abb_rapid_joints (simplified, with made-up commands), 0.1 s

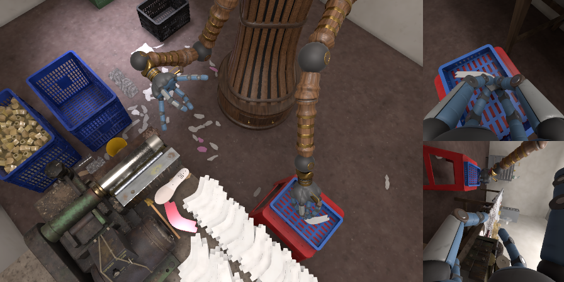R joints 80 16 -29 115 93 -98 -14, 564 -450 851, 68 71 -19, 55 -33 77, 40, tips 0 -30 179, 145 0 158, 0 30 179, -146 0 157. L joints -32 89 147 57 -21 4 32, 966 90 567, 66 18 -73, 69 -55 48, 5, tips 0 12 178, 12 1 179, 0 -12 179, -13 0 179. Torso joints 124. Camera 1117 -350 1846, -37 0 -93, 0 100 0
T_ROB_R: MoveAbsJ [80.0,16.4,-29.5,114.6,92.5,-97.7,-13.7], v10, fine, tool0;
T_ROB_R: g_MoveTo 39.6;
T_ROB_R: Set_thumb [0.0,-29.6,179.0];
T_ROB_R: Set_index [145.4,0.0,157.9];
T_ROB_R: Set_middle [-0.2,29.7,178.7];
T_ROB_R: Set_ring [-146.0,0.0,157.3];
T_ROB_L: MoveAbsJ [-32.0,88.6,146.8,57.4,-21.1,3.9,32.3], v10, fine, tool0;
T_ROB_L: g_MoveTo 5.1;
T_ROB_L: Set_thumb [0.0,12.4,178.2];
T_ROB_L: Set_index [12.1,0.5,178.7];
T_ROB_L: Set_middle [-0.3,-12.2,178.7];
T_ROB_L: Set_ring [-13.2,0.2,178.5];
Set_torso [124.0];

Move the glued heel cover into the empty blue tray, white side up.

T_ROB_R: MoveAbsJ [80.0,16.3,-29.5,114.5,92.6,-97.8,-13.9], v10, fine, tool0;
T_ROB_R: g_MoveTo 39.8;
T_ROB_R: Set_thumb [0.0,-29.2,178.9];
T_ROB_R: Set_index [145.0,0.0,158.3];
T_ROB_R: Set_middle [-0.2,29.2,178.4];
T_ROB_R: Set_ring [-146.1,0.0,157.2];
T_ROB_L: MoveAbsJ [-31.2,85.0,145.9,53.1,-18.3,4.5,30.9], v200, fine, tool0;
T_ROB_L: g_MoveTo 0.0;
T_ROB_L: Set_thumb [0.0,9.3,177.4];
T_ROB_L: Set_index [7.4,-0.5,176.2];
T_ROB_L: Set_middle [1.7,-9.2,177.7];
T_ROB_L: Set_ring [-11.2,1.2,177.6];
